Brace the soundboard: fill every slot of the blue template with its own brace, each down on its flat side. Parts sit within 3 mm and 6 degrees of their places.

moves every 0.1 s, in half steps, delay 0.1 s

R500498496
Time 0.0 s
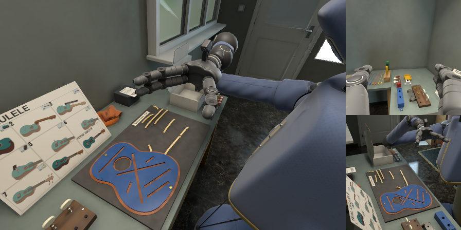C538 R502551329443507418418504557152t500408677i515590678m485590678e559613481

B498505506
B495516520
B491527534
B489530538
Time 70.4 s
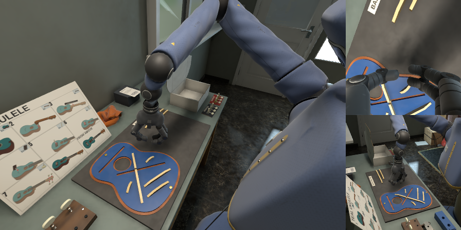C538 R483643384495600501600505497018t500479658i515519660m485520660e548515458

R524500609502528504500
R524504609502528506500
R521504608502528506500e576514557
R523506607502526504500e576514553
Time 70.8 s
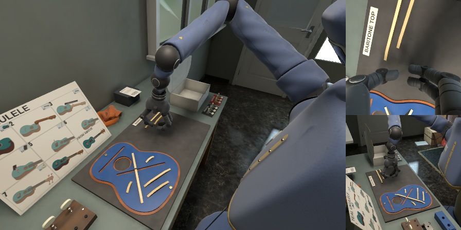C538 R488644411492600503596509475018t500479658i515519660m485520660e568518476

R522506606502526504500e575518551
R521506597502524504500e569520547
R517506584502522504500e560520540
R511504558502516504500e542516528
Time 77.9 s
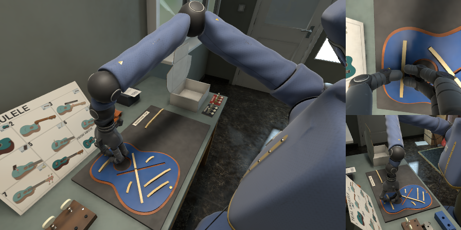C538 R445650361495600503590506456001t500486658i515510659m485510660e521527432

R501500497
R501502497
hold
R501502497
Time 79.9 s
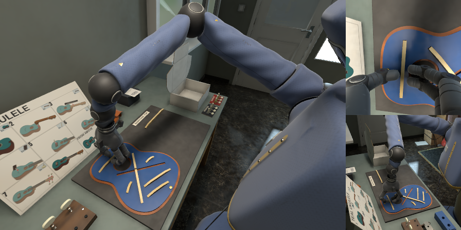C538 R445651361495600503590506456017t500480659i515519660m485519660e520528432

R506472510
R513478521
R524484542499500498500
R534488562
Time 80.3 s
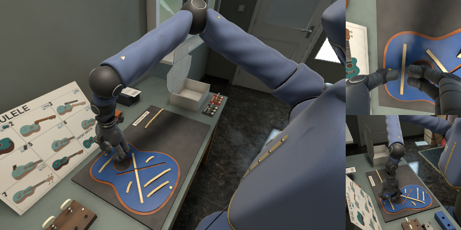C538 R446646363495600503590506456017t500479659i515519660m485519660e523525434

R544488579498500496500
R550488590e558490573
R552488593498500496500e563490574
R552490595e565494573
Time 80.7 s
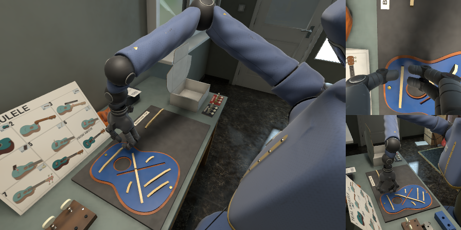C538 R454644379496600502590504456017t500479659i515519660m485519660e533523447

R552494593498502496500e566498570
R552498593e566500566
R551500592498500496500e565504562
R550502594e568504561
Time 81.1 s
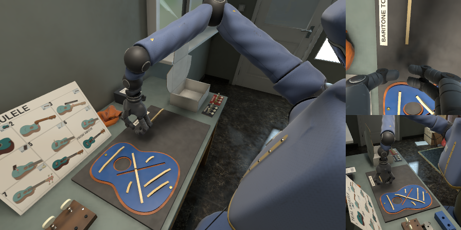C538 R465643400498600500590502456017t500479659i515519660m485519660e548521463

R549506592498500496500
R548508590
R545508583500500496500
R540506570
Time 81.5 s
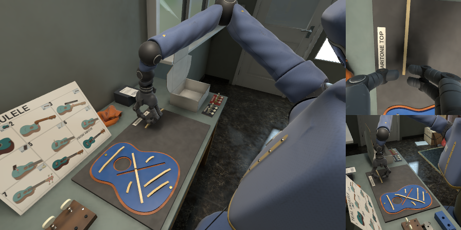C538 R476645420499600499590500456017t500479659i515519660m485519660e563522476

R528504547e536504524
R518502527e522500512
R507500512
hold
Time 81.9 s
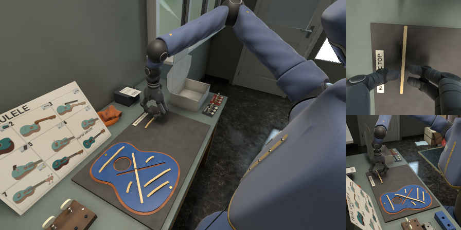C538 R483646432501600499590499456017t500479659i515519660m485519660e572523481

hold
R499496498500500500500
R501498497
R501510497
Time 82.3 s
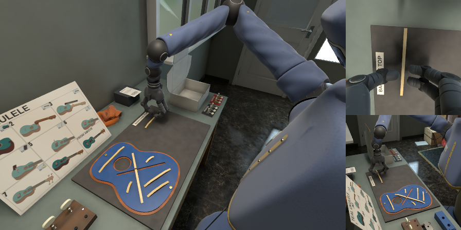C538 R483646432501600499590499456017t500479659i515519660m485519660e572523481

R502522499t500506500i500496500m500496500
R502524499m500495500
R501518497t500506500i500496500
R501510497t500504500i500495500m500495500
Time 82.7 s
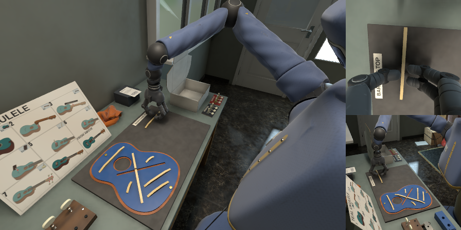C538 R483650433501600499590499456010t500484659i515517660m485516660e571525482

Rt500503500m500495500
Rt500503500i500495500m500495500
Rt500504500i500495500m500495500
Rt500499499i500495500m500501500
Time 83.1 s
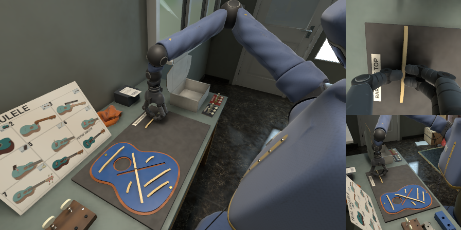C538 R483652432501600499590499456002t500487659i515512660m485512660e571526482

Rt500501498i500500499m500499499
Rt500503497i500499498m500498498
hold
Rt500504498i500498499
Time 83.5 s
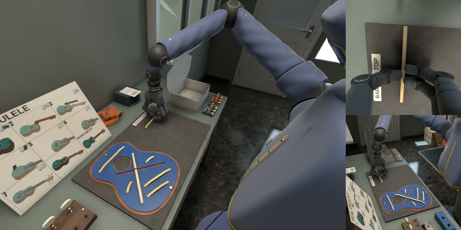C538 R483652433501600499590499456001t500487659i515511660m485511660e571526482

hold
R500496496
Rm500497499
R498496496
hold
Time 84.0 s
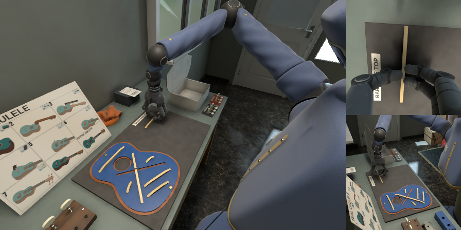C538 R483651432501600499590499456001t500487659i515511660m485511660e571526482

hold
hold
R501478497
R500460496
R499458487500492500500
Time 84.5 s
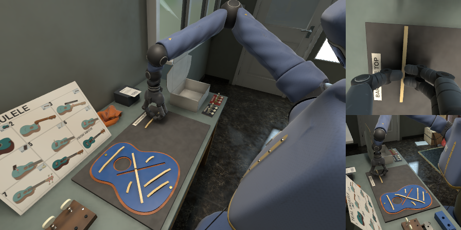C538 R483650432501600499590499456001t500487659i515511660m485511660e571526482

R502470478500484500500
R498480460500468500500e487480484
R497486441500454500500e474478474
R497490424500440500500e467478468
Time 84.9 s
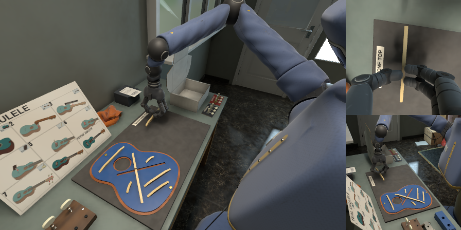C538 R483643426500600499596499472001t500487659i515511660m485511660e569519478

R496490417500432500500
R497490415500430500500
R496490413501430502500
R496492413501430502500e459476454
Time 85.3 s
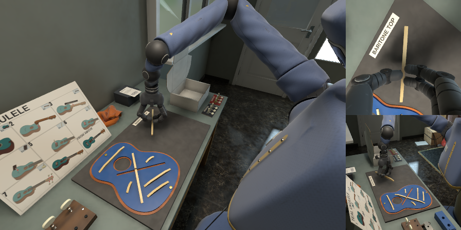C538 R482642411501600499599500515001t500487659i515511660m485511660e563515472

R497494415502430499500
R496496413502430499500
R496498413500430500500
R496500413500430500500
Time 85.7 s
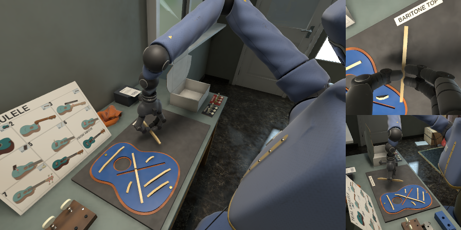C538 R481641391500600501574500567001t500487659i515511660m485511660e552509458

R496500413500428500500e457484444
R495502414502430499500e458482440
R495504414502430499500e460484439
R496506413500430500500e460490439
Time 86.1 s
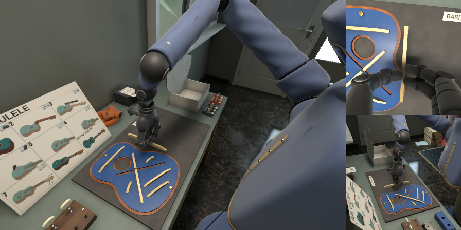C538 R480641373500600501530499595001t500487659i515511660m485511660e542505444

R495506415500432500500
R497506424500438500500
R498508434502446499500t500503499i500497498
R499508451500462500500
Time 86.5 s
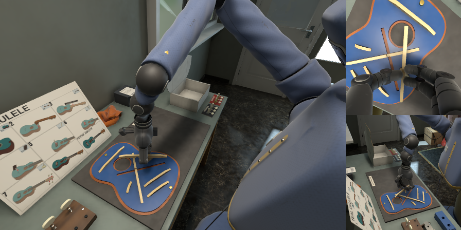C538 R479643358499600501487499599001t500487659i515511660m485511660e536503434

R500508468500476500500
R499510487500488500500
R500510496
hold
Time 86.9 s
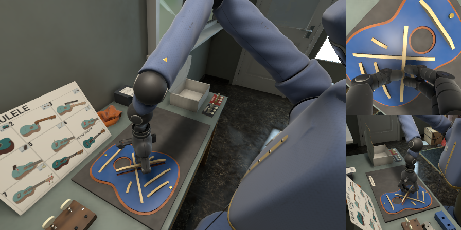C538 R479645351499600502467498594001t500487659i515511660m485511660e533503428

hold
hold
R502500499493500499500
R500504500482500492500
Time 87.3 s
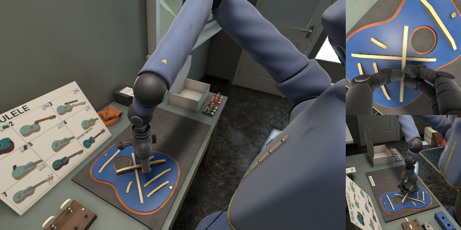C538 R479646351499600501467498594001t500487659i515511660m485511660e532503428

R499510503479500491500
R499512503
R499508498
R500504496
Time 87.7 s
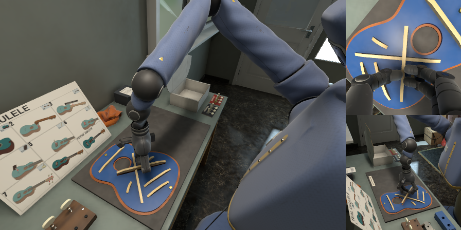C538 R479648351503599490467510594001t500487659i515511660m485511660e534510437

R501502497
R502502499
R499502498
R501502497
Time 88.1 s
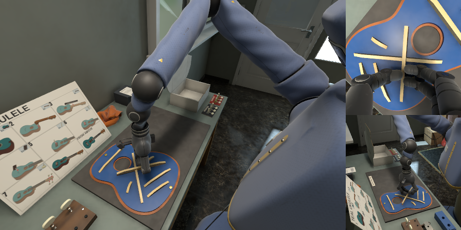C538 R479649351503599490467510594001t500487659i515511659m485511660e533510437

hold
R501500497
hold
hold
R501502497
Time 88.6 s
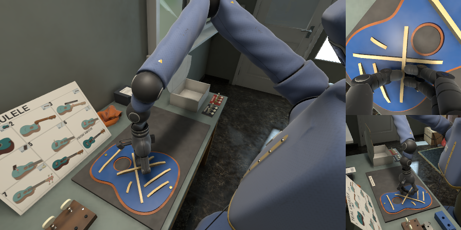C538 R479649351503599491467510594001t500487659i515511659m485511660e533511437

hold
hold
hold
hold
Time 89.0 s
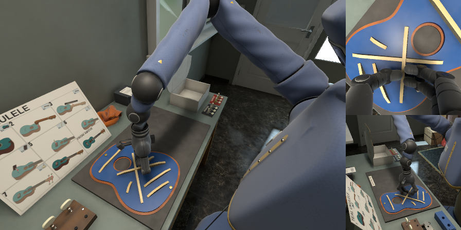C538 R479650351503599491467510594001t500487659i515511659m485511660e533511437

hold
R502498499
hold
R504498498
R504500498
Ri500498500
R502502499
